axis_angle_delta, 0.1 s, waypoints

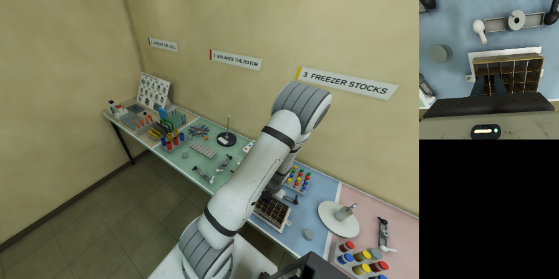R 8 -389 821, 0 0 -100, -100 -3 0, 21. Base. Camera -23 86 1580, 48 -57 -67, -76 -64 0

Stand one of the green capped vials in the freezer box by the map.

position: 0.0 0.0 1.5; rotation: -0.09 0.61 -0.79 0.5
base: 0.0 0.0 0.0
